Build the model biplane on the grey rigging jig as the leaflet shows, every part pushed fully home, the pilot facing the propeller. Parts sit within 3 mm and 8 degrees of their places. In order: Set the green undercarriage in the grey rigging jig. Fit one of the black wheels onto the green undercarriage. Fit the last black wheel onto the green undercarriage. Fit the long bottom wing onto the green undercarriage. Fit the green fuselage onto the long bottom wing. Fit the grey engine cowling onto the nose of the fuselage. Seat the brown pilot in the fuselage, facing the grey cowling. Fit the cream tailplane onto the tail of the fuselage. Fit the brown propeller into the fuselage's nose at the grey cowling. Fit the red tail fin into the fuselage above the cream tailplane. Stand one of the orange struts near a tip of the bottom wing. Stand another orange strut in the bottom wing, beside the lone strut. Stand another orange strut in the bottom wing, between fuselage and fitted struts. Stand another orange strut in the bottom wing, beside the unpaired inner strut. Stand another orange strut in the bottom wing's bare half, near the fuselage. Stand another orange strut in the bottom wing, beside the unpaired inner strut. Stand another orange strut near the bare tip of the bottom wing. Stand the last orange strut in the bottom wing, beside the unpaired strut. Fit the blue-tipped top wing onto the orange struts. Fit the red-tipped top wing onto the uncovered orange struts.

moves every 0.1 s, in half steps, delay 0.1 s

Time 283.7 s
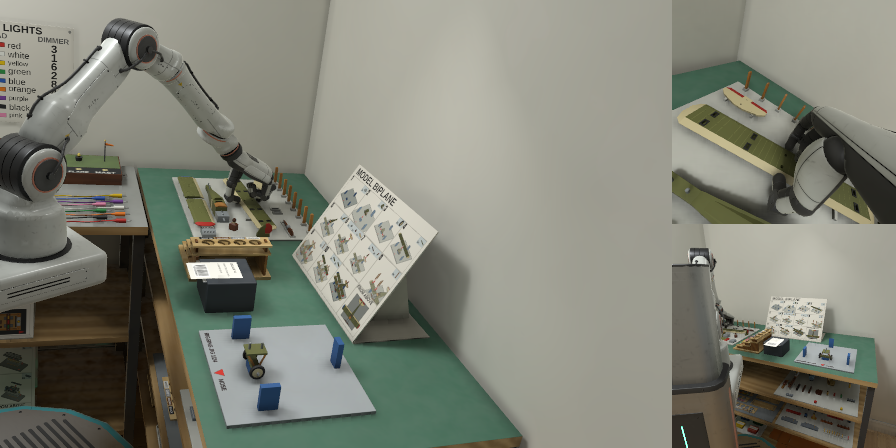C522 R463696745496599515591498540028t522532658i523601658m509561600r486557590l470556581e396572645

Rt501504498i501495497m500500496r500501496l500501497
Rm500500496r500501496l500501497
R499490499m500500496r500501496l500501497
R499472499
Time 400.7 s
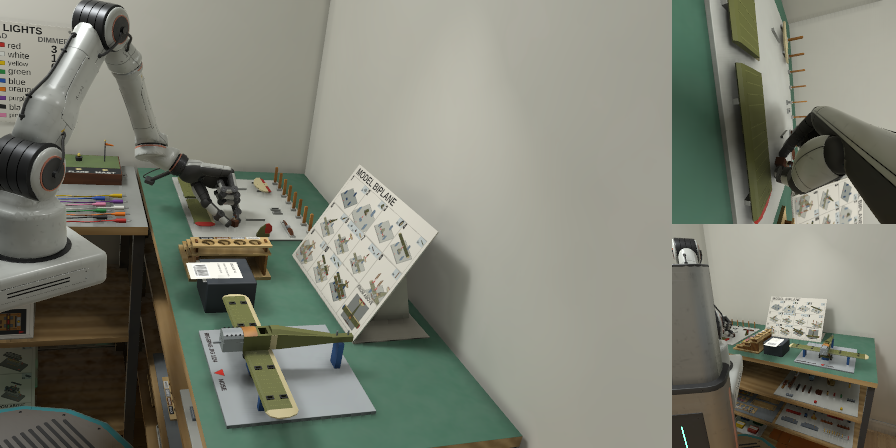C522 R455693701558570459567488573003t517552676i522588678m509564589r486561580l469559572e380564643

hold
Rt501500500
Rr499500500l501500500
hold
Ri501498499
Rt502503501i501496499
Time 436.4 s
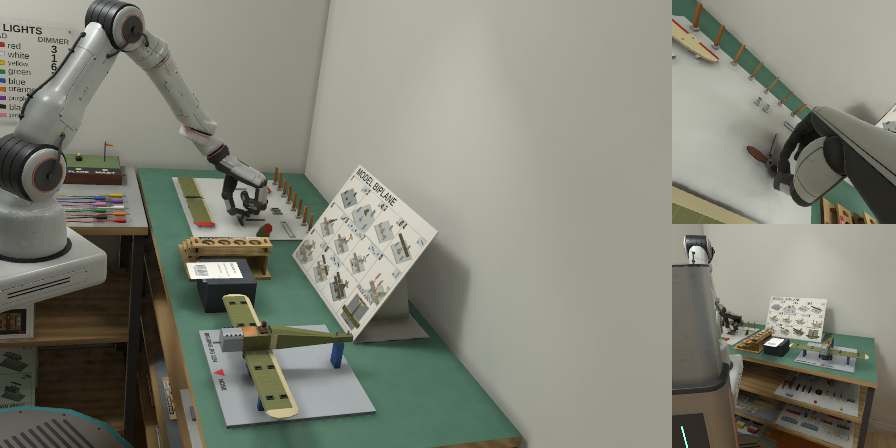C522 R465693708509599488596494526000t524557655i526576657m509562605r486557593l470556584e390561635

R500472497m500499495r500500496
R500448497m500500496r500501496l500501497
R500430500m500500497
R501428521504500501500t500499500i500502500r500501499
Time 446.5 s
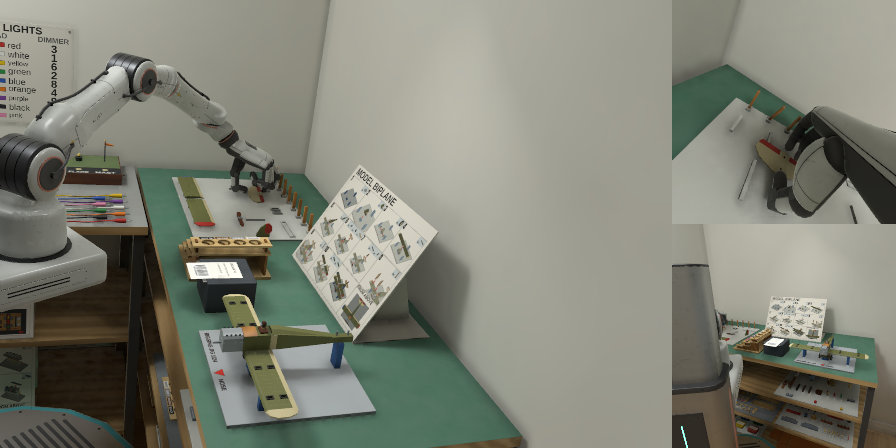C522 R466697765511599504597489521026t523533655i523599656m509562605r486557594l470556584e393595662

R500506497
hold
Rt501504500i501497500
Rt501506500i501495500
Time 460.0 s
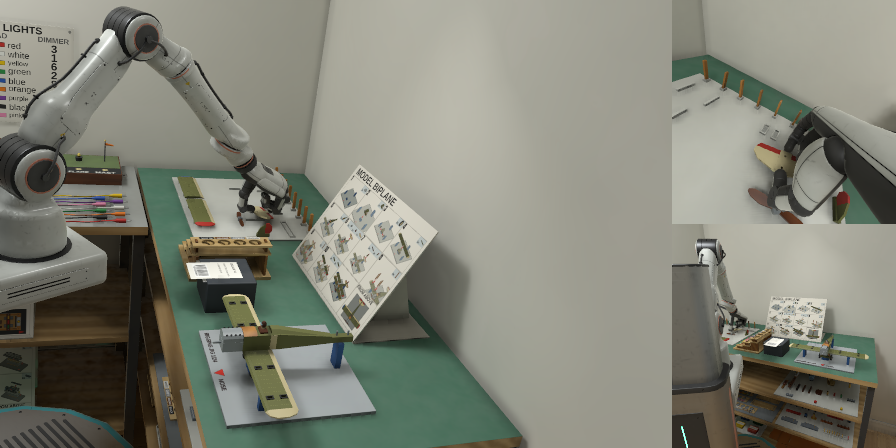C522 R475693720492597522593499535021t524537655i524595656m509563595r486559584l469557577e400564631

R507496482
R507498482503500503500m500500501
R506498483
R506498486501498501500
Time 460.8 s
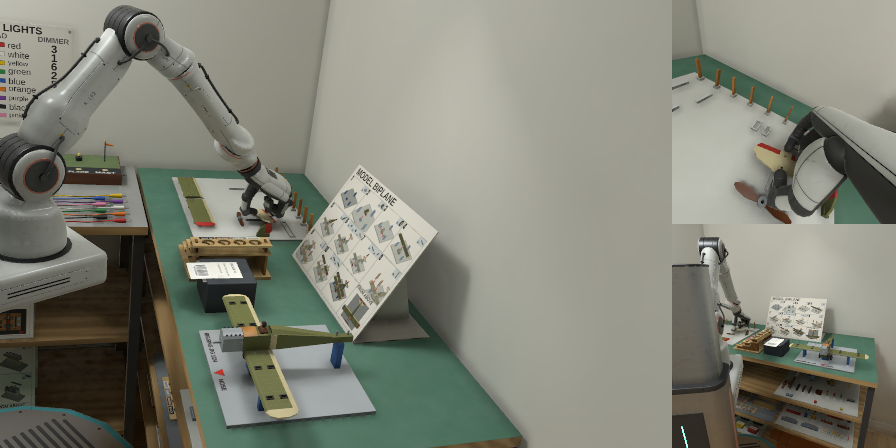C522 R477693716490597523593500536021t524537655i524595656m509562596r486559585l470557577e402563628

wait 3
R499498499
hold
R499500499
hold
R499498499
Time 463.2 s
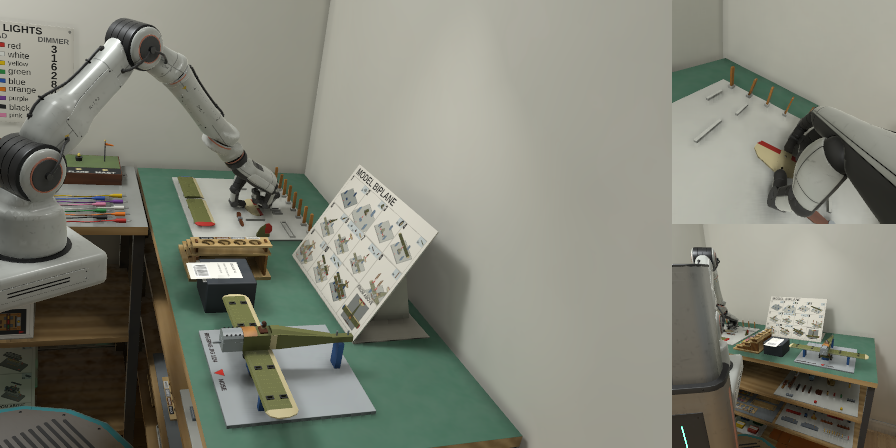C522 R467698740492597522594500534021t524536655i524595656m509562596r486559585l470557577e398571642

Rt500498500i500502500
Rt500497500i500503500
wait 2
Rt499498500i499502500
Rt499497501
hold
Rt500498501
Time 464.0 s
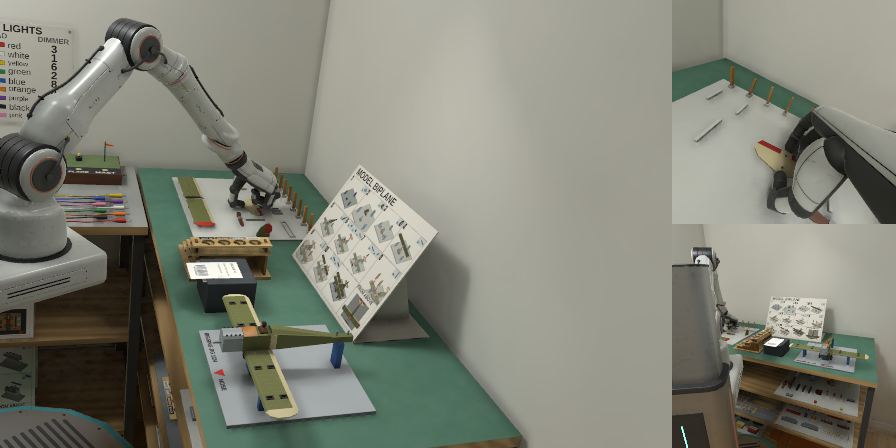C522 R467698740492597521594500534026t524533654i524599656m509562596r486559585l470557577e398572642

hold
Ri500500501
hold
R499496499499500499500
R499496499497500497500
R499496499497500497500
R500498500496500499500t500501500
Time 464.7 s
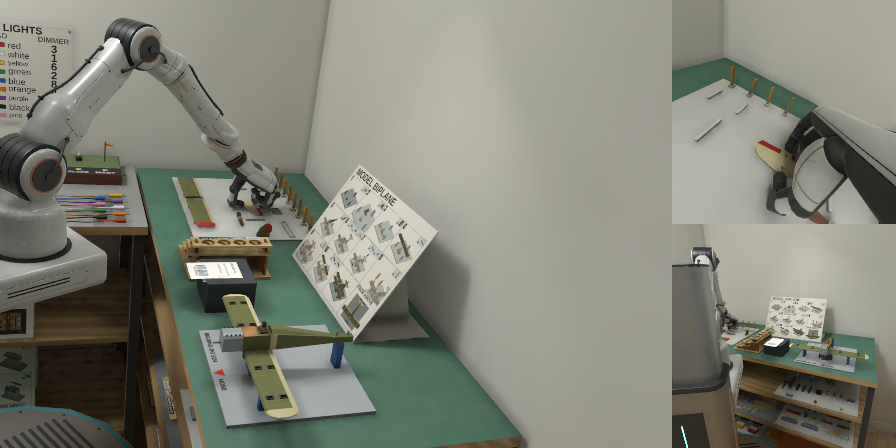C522 R467698740493598520594500534027t524532655i524599657m509562596r486559585l470557577e398572643

R500498500496500499500
R497498500496500496500m500500504r500500503l500499502
Rt500501500m500499506r500498504
R497496500497500497500r500498504l500500502
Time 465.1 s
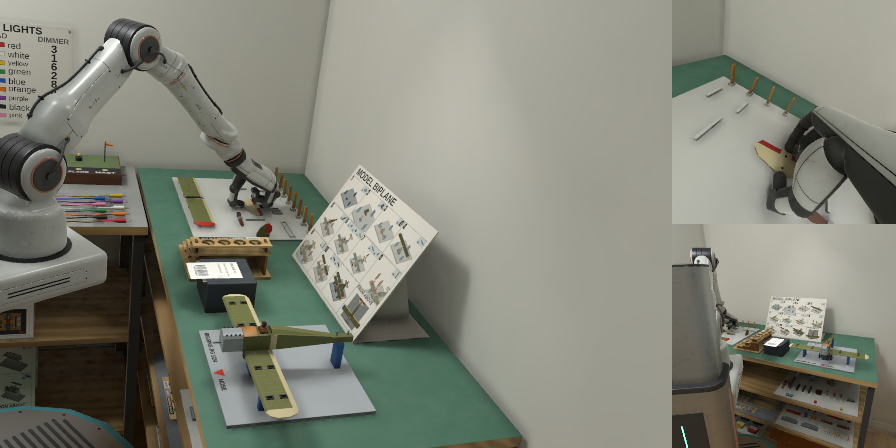C522 R466698740495598517594499534026t524533655i524599657m509562599r486559587l469557579e397572643

R500498500496500499500m500500503r500499504l500500502
R499498501494500497500m500500503l500500502
Rr500500503l501500502
R499498499497500497500m500500502l501500502
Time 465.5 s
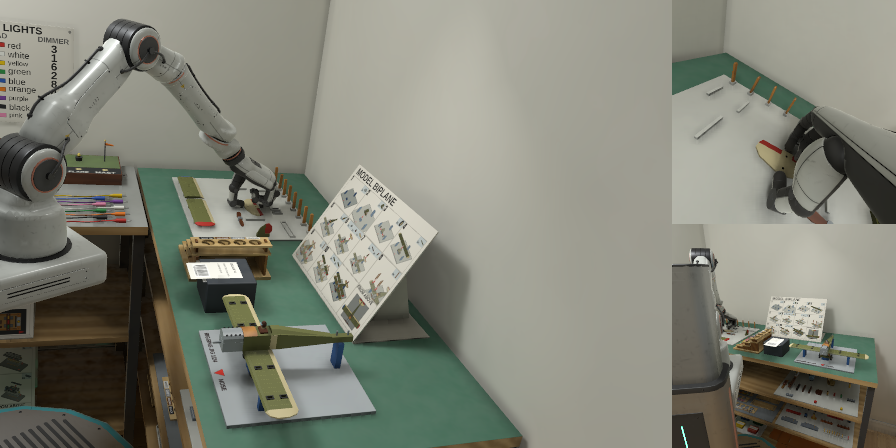C522 R466698740497599514594498534025t524534655i524599657m509562604r486557592l469556581e397573644

R500500497497500497500r500500502l501500502
R499500499
Rl500499502
Rt499500500
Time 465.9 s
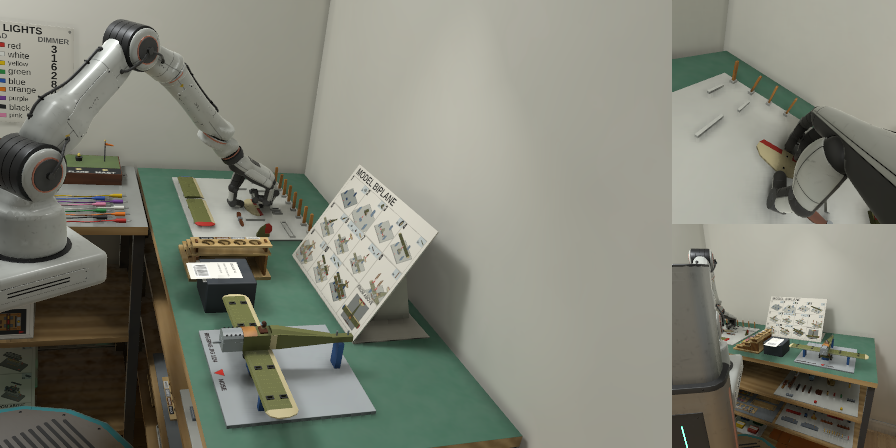C522 R466698740498599512594498534025t524534655i524599657m509562605r486557594l470556584e396573645

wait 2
Rt499500500
hold
R500500497
hold
R500502497
Rt500503501i500497500
Rt501505501i501494500
hold
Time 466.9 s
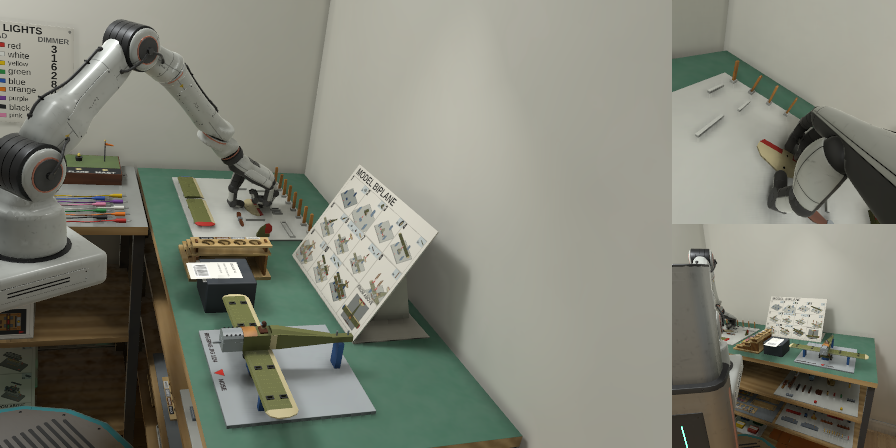C522 R466698740498599512594498534021t524537654i524596657m509562605r486557594l469555585e396573645

Rt500499500i500499499
Rt500502499i500497498m500500498r500500498l501500498
Rm500499495r500500496l501501496
R500500497t500503500r500500496
Ri500497499m500500495r500500496l501501496
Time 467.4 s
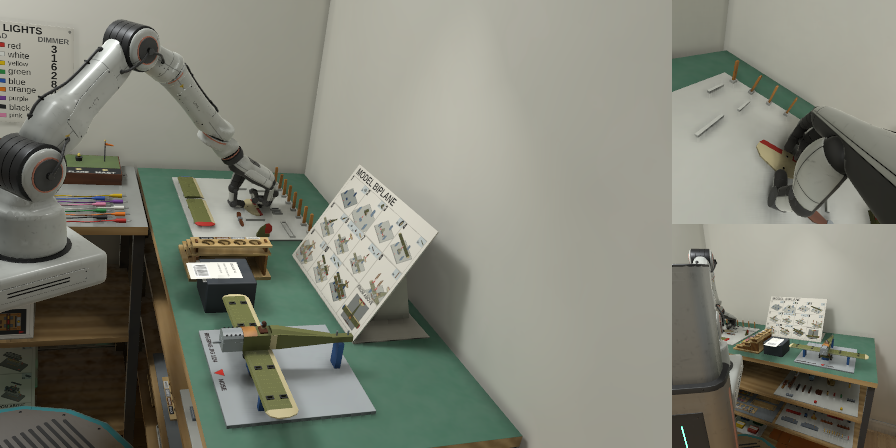C522 R466698740498599512594498534021t524536654i524595656m509561602r486557591l470556582e396573645

Rm500500495r500500496l501501497
Rm500500496r500500496l500501497
Rm500501496r500501496l500501497
R500498497
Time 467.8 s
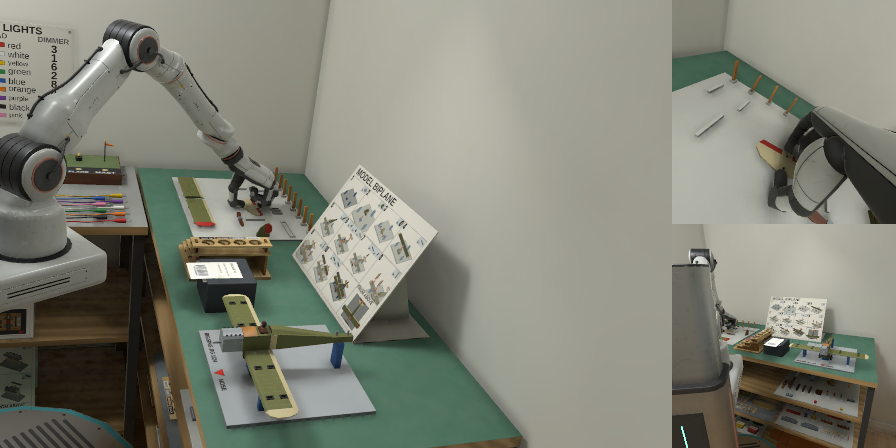C522 R466698740498599512594498534021t524536654i524595656m509561596r486557586l470557577e396573645

R500494497
R501490499t500504499m500501499r499502498l500500499
R501484499
R500478494
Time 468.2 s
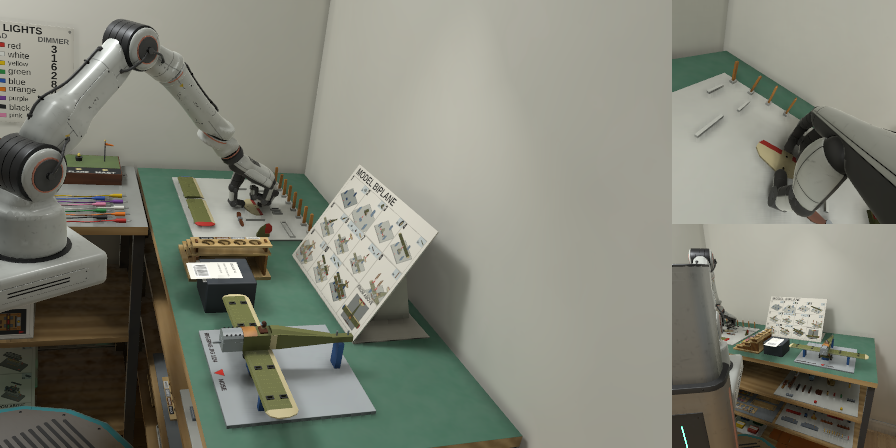C522 R466697740498599512594498534021t524537655i524595656m509563593r486559583l469558575e396572644

R506482480
R511488469
R516492465
R514494463
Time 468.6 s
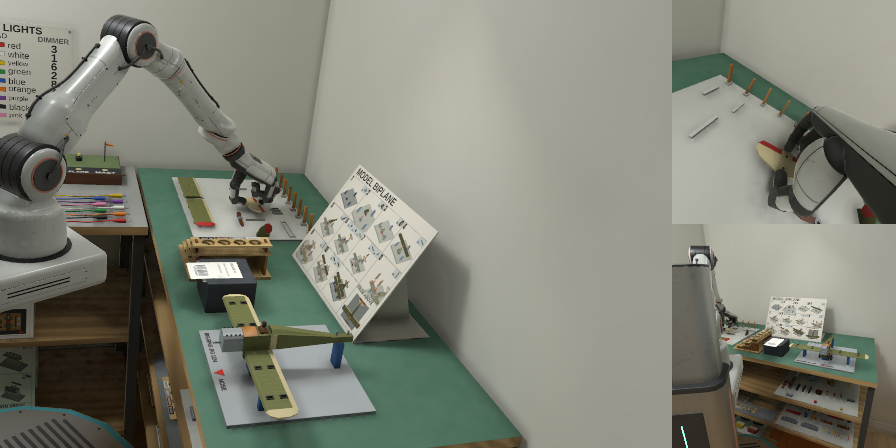C522 R468694736498599513594497534021t524537655i524595656m509563593r486560583l469558575e396569641

R513494465
R511494466
R507496479
hold
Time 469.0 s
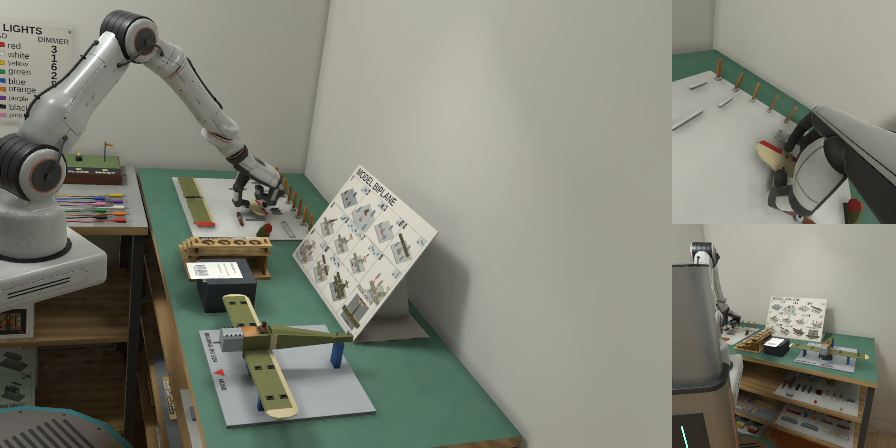C522 R471693729498599513594497534021t524537655i524595656m509563593r486560583l469558575e397566637

hold
hold
R500476497
R501450493i500497500
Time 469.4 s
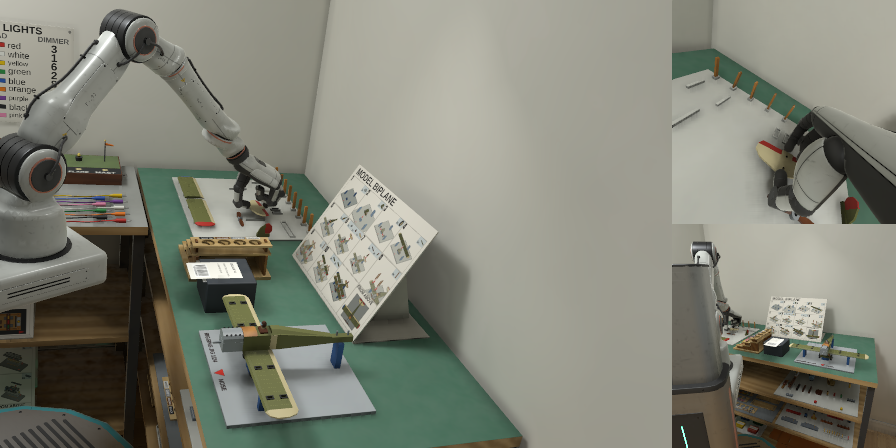C522 R471693728498599512594498534021t524537655i524595656m509563593r486560583l469558575e396566637

R507430476496502501500t500503499m500500501
R516426453492506503500r500500501l501500501
R524444431490508504500m500499502
R530466411487510507500r500500502
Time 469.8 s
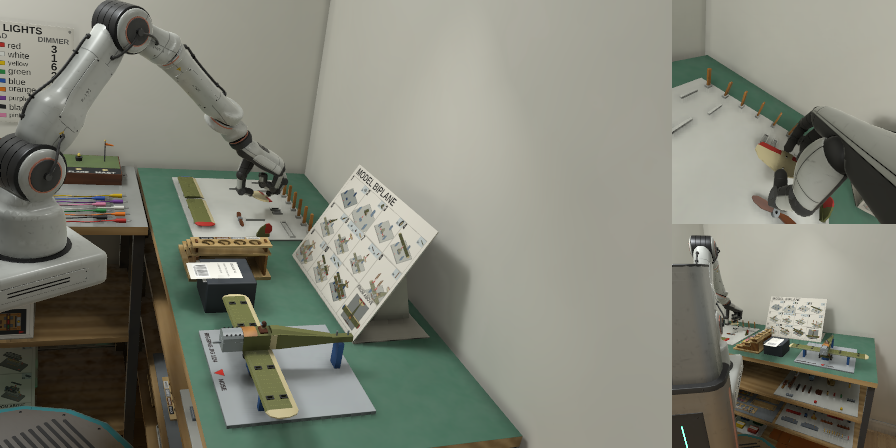C522 R474678722498600509595499531021t524537655i524595657m509563594r486559583l469558576e393559629

R534486401484510507500l501500501
R534492401484510507500m500500501r500499501
R533496397484510510500
R534494398487510510500l500499501
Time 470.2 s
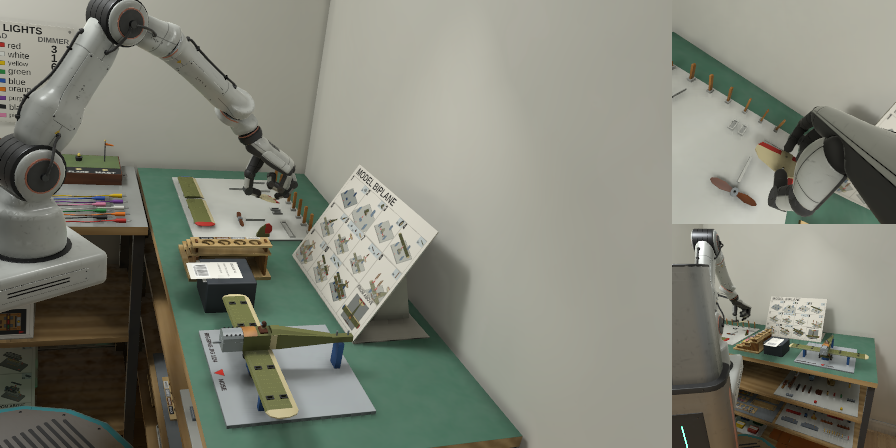C522 R480675700493600500597507524021t524537655i524595657m509562596r486559585l470558577e394556621

R535494397489508508500
R535494397489508508500
R534496398490506510500
R535496400493506513500
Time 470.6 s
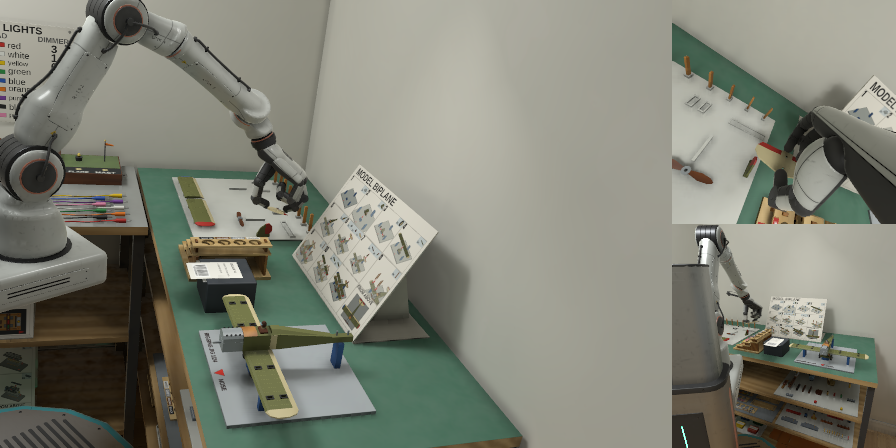C522 R488674678485599493597516517021t524537655i524595657m509562596r486558585l469557578e397554614

R535494397496506513500
R535492397496504513500
R534494398497502511500
R535496397500502511500
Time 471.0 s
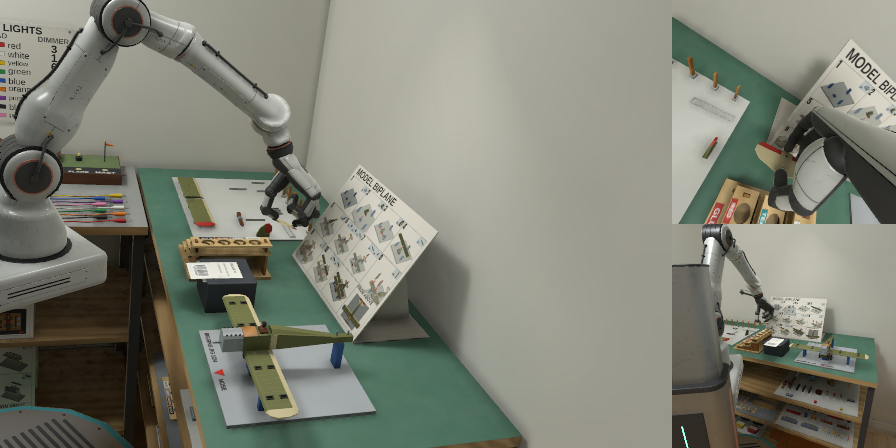C522 R495673656475597491596526513021t524537655i524595657m509562596r486558585l469557578e401554607

R533494397501502510500
R533492394503500508500
R533494394506498508500
R534496395507498507500
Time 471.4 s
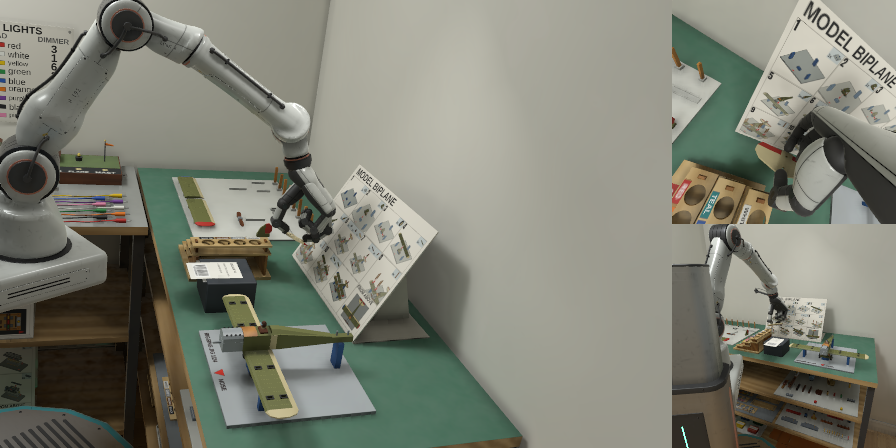C522 R502672634468595494594533514021t524537655i524595657m509562596r486558585l469557578e405554599

R531494395507498504500
R530494397508498503500
R530494397510498501500
R530494397511496500500
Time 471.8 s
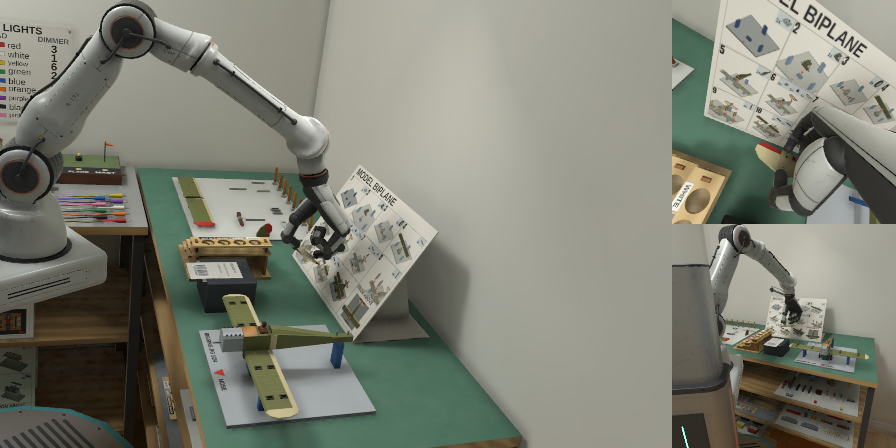C522 R510671611465594500592535518021t524537655i524595657m509562596r486558585l469557578e410557590

R530494397513496496500
R530494397511496494500
R527494397513496493500
R527494397513496490500
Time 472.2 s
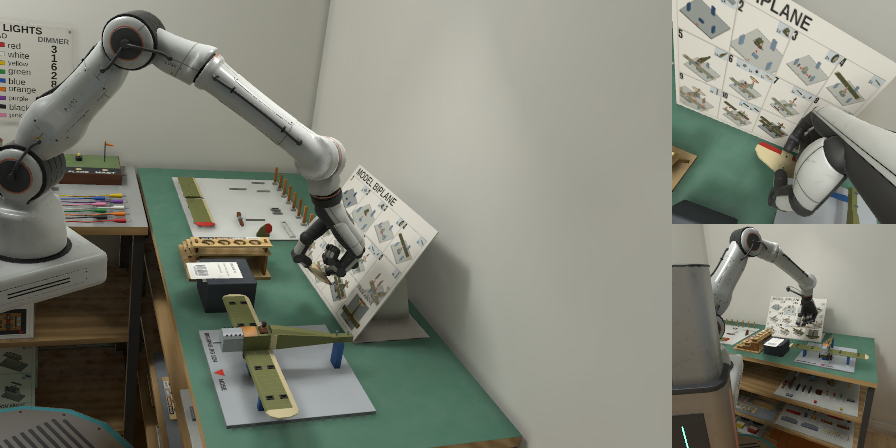C522 R517671589467594508592531525021t524537655i524595657m509562596r486558585l469557578e415560580

R528494395511494486500
R527494397513494484500
R526494398513496484500
R524496397511496483500
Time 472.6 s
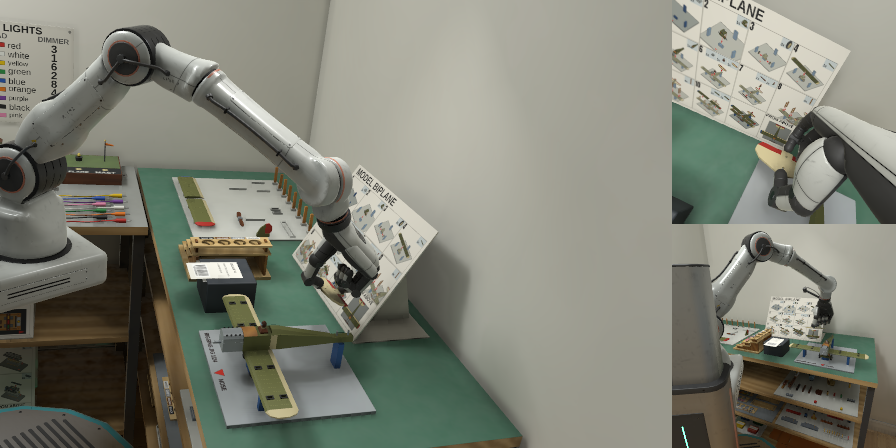C522 R525669567476596516593518532021t524537655i524595657m509562596r486558585l469557578e419566568

R523502407511496483500
R520510415510496484500
R513524448507498490500
R504532479503500494500
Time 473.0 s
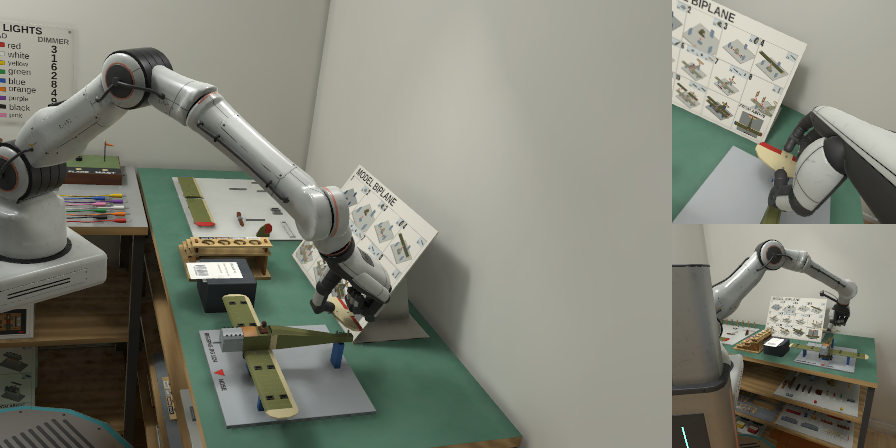C522 R530671547486596523593505536021t524537655i524595657m509562596r486558585l469557578e423574557

R500522497
hold
hold
hold
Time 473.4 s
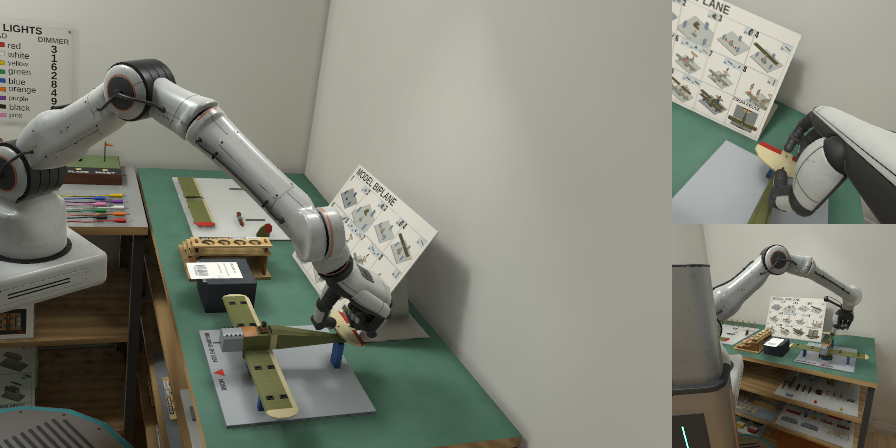C522 R531675546488596524593503536021t524537655i524595657m509562596r486558585l469557578e423575556

hold
hold
R497498503
R499498504
hold
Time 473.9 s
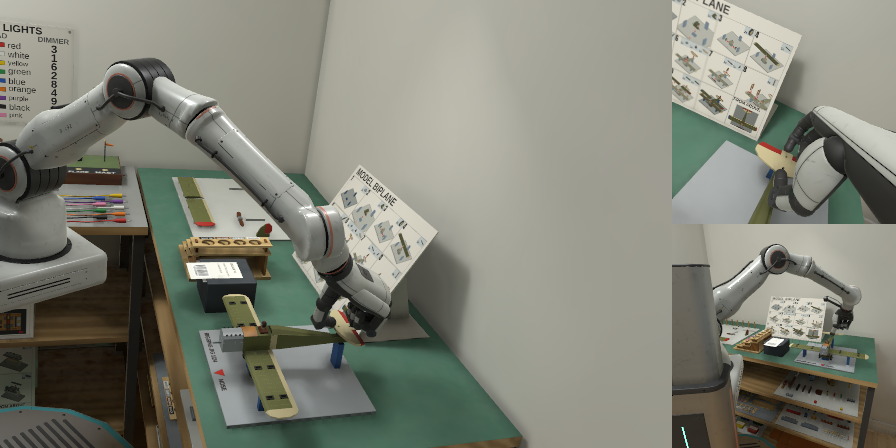C522 R531675547488596524593503536021t524537655i524595657m509562596r486558585l469557578e423574557

hold
hold
R496498501501500499500
R496500501501502496500
R496500501501504493500
